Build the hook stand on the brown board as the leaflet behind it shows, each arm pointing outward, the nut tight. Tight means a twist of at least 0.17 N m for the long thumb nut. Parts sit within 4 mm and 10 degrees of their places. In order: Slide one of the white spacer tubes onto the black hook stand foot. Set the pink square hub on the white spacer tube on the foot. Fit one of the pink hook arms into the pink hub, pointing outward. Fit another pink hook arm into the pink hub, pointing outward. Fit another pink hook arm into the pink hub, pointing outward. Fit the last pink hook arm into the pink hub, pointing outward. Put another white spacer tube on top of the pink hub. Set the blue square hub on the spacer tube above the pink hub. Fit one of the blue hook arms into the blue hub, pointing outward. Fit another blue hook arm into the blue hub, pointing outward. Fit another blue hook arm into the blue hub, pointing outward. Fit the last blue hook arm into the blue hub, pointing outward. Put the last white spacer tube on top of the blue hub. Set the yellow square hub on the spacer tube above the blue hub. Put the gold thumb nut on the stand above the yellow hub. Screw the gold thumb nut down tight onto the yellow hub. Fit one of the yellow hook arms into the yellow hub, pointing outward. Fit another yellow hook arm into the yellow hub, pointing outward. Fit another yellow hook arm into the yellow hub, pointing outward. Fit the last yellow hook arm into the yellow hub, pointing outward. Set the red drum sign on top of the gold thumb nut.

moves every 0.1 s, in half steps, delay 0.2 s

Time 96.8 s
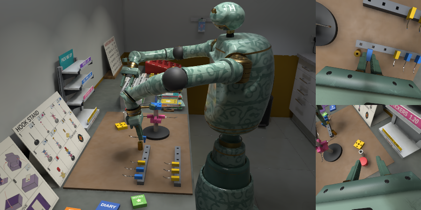C523 R451645662473571435408500538045e536602710 L482668547521598500493501400013e517582500

L483418603501500507500e481444568
L493422607501498503500e481454577
L501430613499498497500
L511444610499498493500
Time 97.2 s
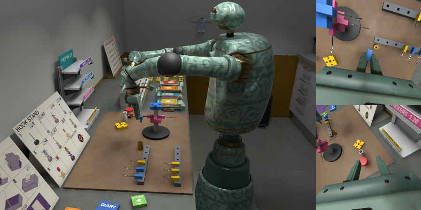C523 R451645662473571435408500538045e536602710 L478650568516599500494501400013e512571512

L517462600500498489500e487500583
L517476580500500489500e491514568
L515490554500500489500e495516550
L511496531
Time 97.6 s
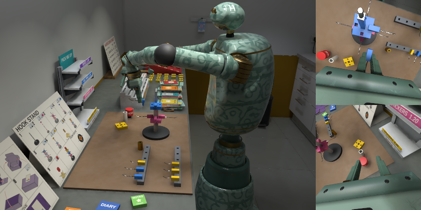C523 R451646662473571435408500538045e536602710 L480639591522598499495500400013e509567531

L506502511
L499498502500500500500
L501500498
hold
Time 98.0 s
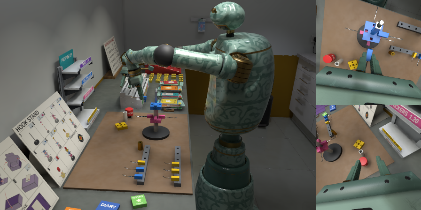C523 R451645662473571435408500538045e536602710 L482639597525597499495500400013e508569538

L505500498
L512500498
L522500498
L536500497503500499500
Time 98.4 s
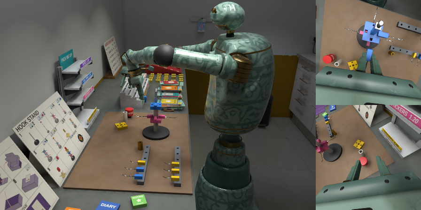C523 R451645662473571435408500538045e536602710 L483639597526597499495500400013e508569538

L538502498
L530504500501500498500
L520506499501500498500
L509510499
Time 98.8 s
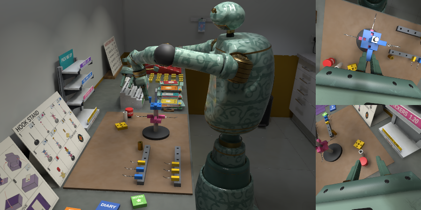C523 R451645662473571435408500538045e536602710 L489639596526597500495501400013e509567534

L503510499
L501510498
L500508500
L502506501
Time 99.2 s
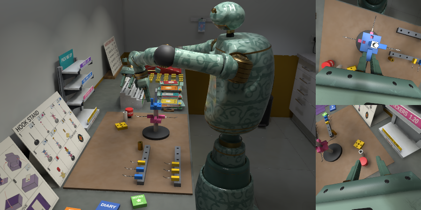C523 R451645662473571435408500538045e536602710 L491641596527596500495501400013e508568533

hold
hold
hold
L500502500
L500506500
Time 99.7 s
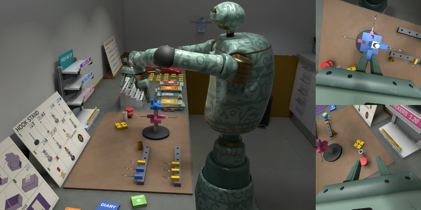C523 R451645662473571435408500538045e536602710 L491643596527596500495501400013e508569533

L501508498
L501510498
L502510501
L502506501
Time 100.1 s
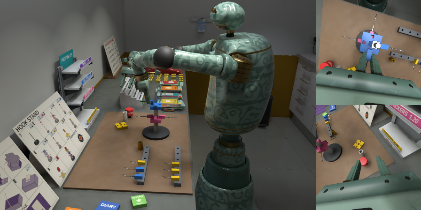C523 R451645662473571435408500538045e536602710 L491644596527596500495501400013e508570533

hold
L501500498
hold
hold
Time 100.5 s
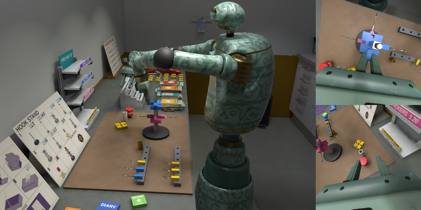C523 R451645662473571435408500538045e536602710 L491646596527596500495501400013e508571534

L502498501500500500517
hold
hold
L500500500
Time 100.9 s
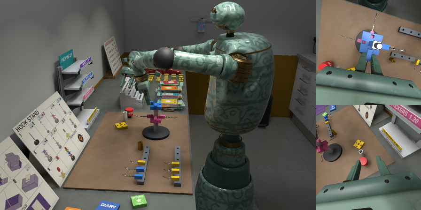C523 R451645662473571435408500538045e536602710 L491646596527596500495501400029e508571534

hold
L500494500
L498484499
L494474498
L492466494
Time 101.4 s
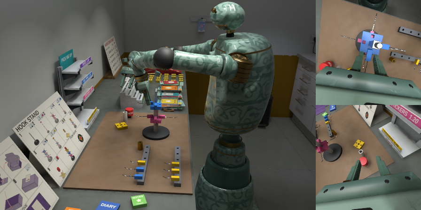C523 R451645662473571435408500538045e536602710 L491645596527596500495501400030e508571534

L491468481
L491476459
L491492433
L492510410
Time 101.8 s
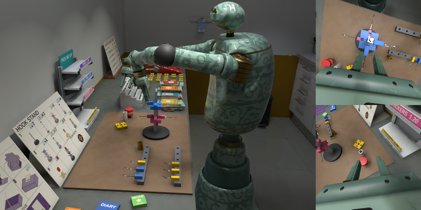C523 R451645662473571435408500538045e536602710 L489639593526596500495501400030e509567532

L490526394
L485534384498502499500
L481540379
L478542381
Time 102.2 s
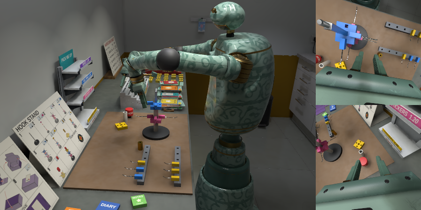C523 R451645662473571435408500538045e536602710 L486642573526596500495502400030e511568517

L477542382
L477542382
L479544383498502499500
L479544383
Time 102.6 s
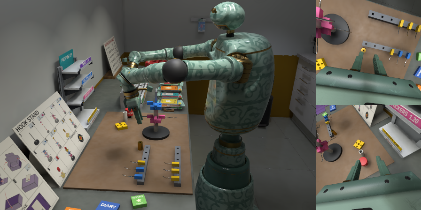C523 R451645662473571435408500538045e537602710 L481651547526596500495502400030e517575501

L481544384e523524466
L485546384
L492546384497500501500
L497544386497502501500
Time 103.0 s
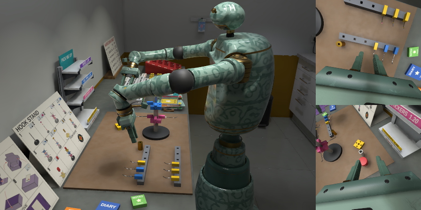C523 R451645662473571435408500538045e537602710 L476661521527596500494501400030e522581492

L504538400
L511532416
L511524442
L509514463
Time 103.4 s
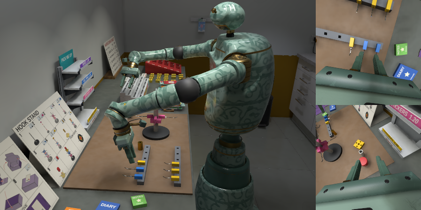C523 R451645662473571435408500538045e536602710 L476670498527596499493501400030e527588486

L505506483
hold
hold
hold
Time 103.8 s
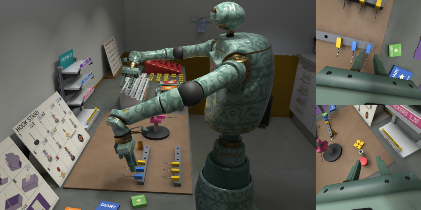C523 R451645662473571435408500538045e536602710 L477674491526597499493500400030e529591484

L502498501
L502502501
L504512502
L507524503502500501500
L511534500
L511536500
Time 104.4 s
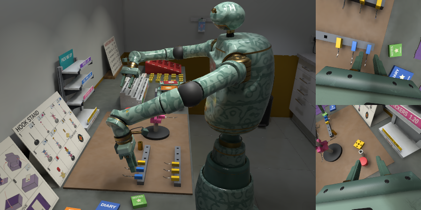C523 R451645662473571435408500538045e536602710 L477675491526597499493500400030e529591484

L511534500
L508524501
L504514500
L503508499
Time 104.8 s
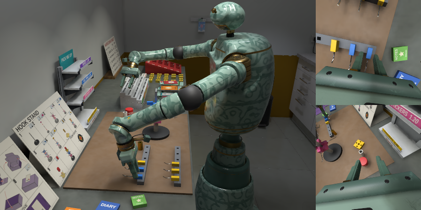C523 R451645662473571435408500538045e536602710 L480682491526597499493501400030e529595484

hold
hold
hold
L502498501500500500470
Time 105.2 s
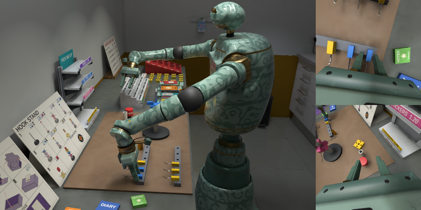C523 R451645662473571435408500538045e536602710 L480685491526597499493501400030e529596484

hold
hold
hold
hold
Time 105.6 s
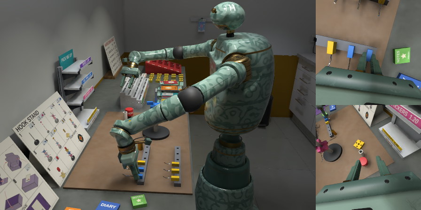C523 R451645662473571435408500538045e536602710 L480685491526597499493501400013e530596484

L501500498
L501496498
L500492500
L499486502
L502480501e502484494
L502470501e506476492
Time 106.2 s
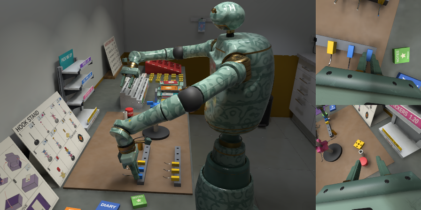C523 R451645662473571435408500538045e536602710 L480684491526597499493501400013e530596484

L501460503502502501500
L504456510502514501500
L511456522499528502500
L519460543499546502500
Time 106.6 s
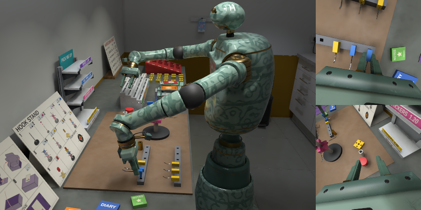C523 R451645662473571435408500538045e536602710 L480678491525597500492502400013e531591482

L529464562501564503500
L536466575501578503500
L544466587502584501500
L551468597502586501500e497482501
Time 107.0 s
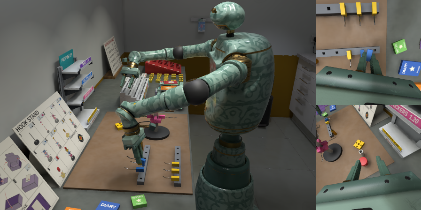C523 R451645662473571435408500538045e536602710 L484669500521597491459501409013e534586478

L554466605502586501500
L556466605501586498500
L555466607501584498500
L555466607501582498500
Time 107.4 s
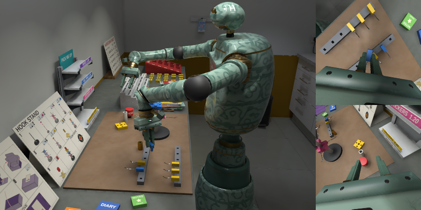C523 R451646662473571435408500538045e536602710 L495662520510598481412500452013e534583478

L556464610501582498500
L553464613498584499500
L549466613498586499500
L544466613498586499500
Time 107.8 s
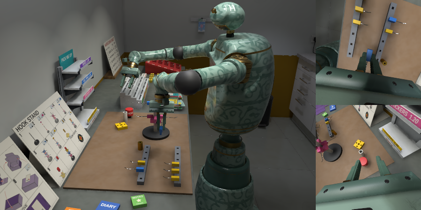C523 R451645662473571435408500538045e536602710 L507654543497598479401500513013e526580487

L538466613498588499500
L529466609499590502500
L519468605499590502500
L508474596499584502500
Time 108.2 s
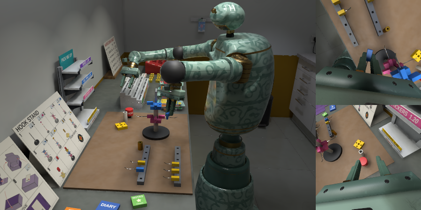C523 R451645662473571435408500538045e536602710 L517647567484597483430500571013e514576506

L498478584499572502500e486522550
L493482564499556502500e491524537
L492488544501538503500
L494494526501522503500
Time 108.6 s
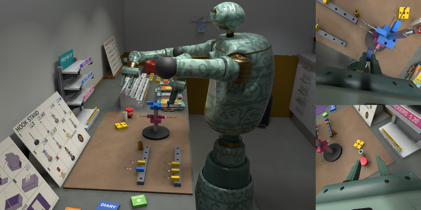C523 R451645662473571435408500538045e536602710 L519641588475597496485501599013e509577522

hold
hold
hold
L494500500
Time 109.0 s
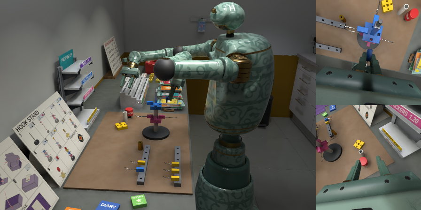C523 R451645662473571435408500538045e536602710 L518639594473596501505500600013e508579525

L485502500
L473502502501500498500
L464502503501498498500
L467506501501498498500
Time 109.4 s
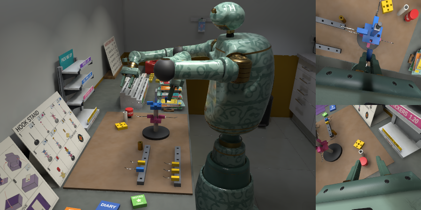C523 R451645662473571435408500538045e536602710 L516639594474596501504500600013e508580524

L476508501
L488508502
L497508501
L502510501
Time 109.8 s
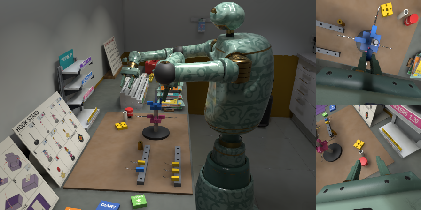C523 R451645662473571435408500538045e536602710 L509641595475597501504500600013e508583523

L501510498
L503508499
L502508501
hold
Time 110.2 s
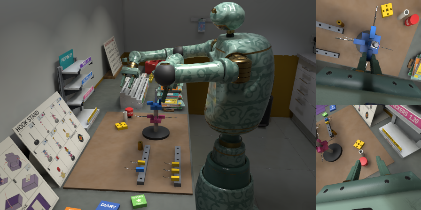C523 R451645662473571435408500538045e536602710 L509642595475597501503500600013e508585523

hold
hold
L500502500
L500504500
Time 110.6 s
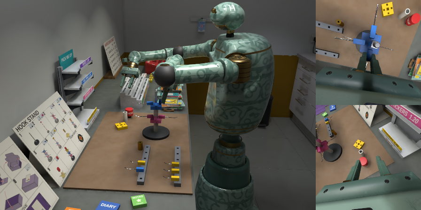C523 R451645662473571435408500538045e536602710 L509643595475597501504500600013e508585523

L502508501
L502512501
L500510500
L500506500
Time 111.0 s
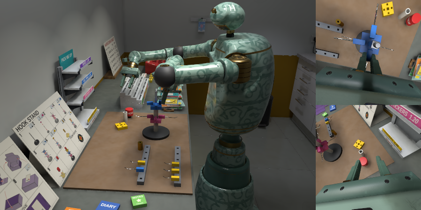C523 R451645662473571435408500538045e536602710 L509644595475597501504500600013e508586523

hold
hold
hold
L500504500501500498517
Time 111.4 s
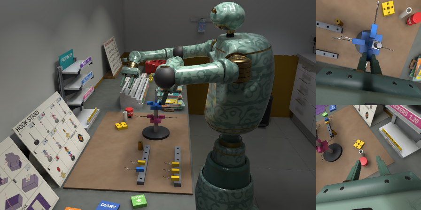C523 R451645662473571435408500538045e536602710 L509646595475597501504500600013e508587523

hold
L500502500
hold
L504494500
L504488500
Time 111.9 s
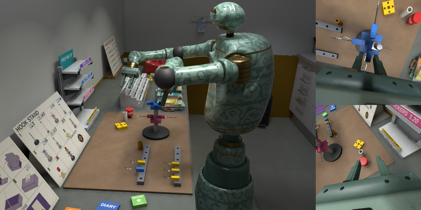C523 R451646662473571435408500538045e536602710 L508646595476597501504499600030e508588523

L504480500
L509470499
L513466488500492500500
L513466473499478502500
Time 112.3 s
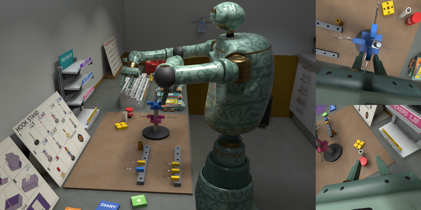C523 R451645662473571435408500538045e536602710 L509644595476597502504499600030e508586523

L514478451500462500500e508462475
L511492427502442501500e514470456
L504508406500426500500
L499520393500416500500
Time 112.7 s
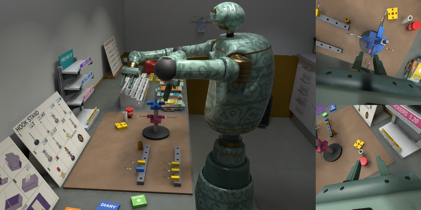C523 R451645662473571435408500538045e536602710 L512638589475597498488499599030e509578519

L490526388500412500500
L481532388500410500500
L474536390498408499500
L467538391498408499500
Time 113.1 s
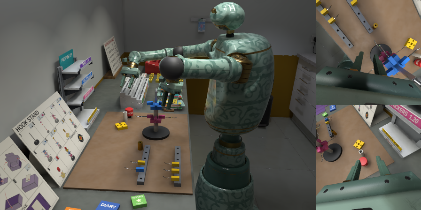C523 R451645662473571435408500538045e536602710 L511641567480597484433499575030e515573505

L462540393500410500500
L458540396500410500500
L456542402498410499500
L454544407498410499500
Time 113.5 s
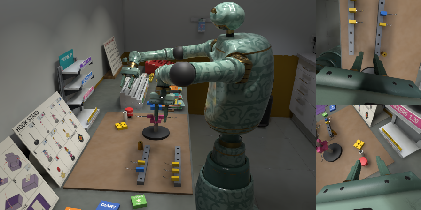C523 R451645662473571435408500538045e536602710 L504649544496597475401499515030e524575490

L451544415499410502500
L451542419499410502500
L453542426499410502500
L454542433499412502500
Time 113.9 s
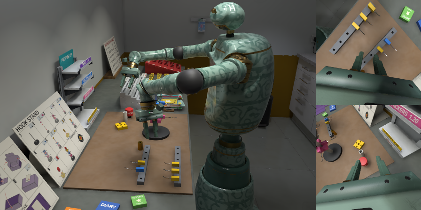C523 R451645662473571435408500538045e536602710 L493659524514597478414500448030e529580483

L457540441499420502500
L463536452499430502500
L471528464501446503500
L479520476501466503500
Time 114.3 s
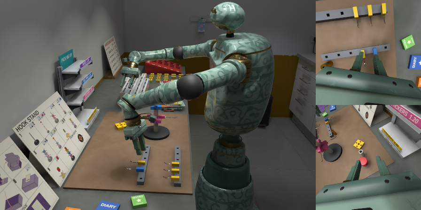C523 R451645662473571435408500538045e536602710 L483668509525596491464500407030e529585484

L488512487499482502500
hold
hold
L502498501500500500500
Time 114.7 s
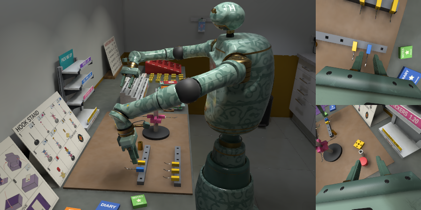C523 R451645662473571435408500538045e536602710 L478673503526597498493500400030e527588485

hold
hold
L503508499
L506518500502500501500
L509530499
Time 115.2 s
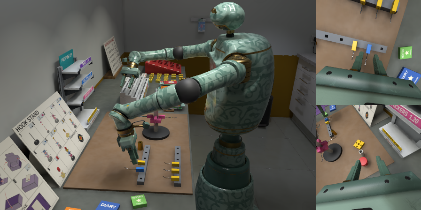C523 R451645662473571435408500538045e536602710 L478673503526597498494500400030e527588485

L511538500502500501500
L511538500
L509530499
L506520500
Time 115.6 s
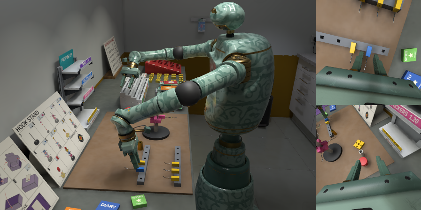C523 R451645662473571435408500538045e536602710 L480680503526597500494501400030e527592485

L504510500
L503504499
hold
hold
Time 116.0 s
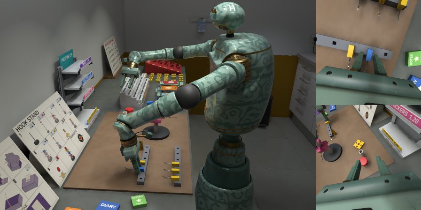C523 R451645662473571435408500538045e536602710 L481685503526597500494501400030e528594486

hold
L502498501500500500470
hold
hold
hold
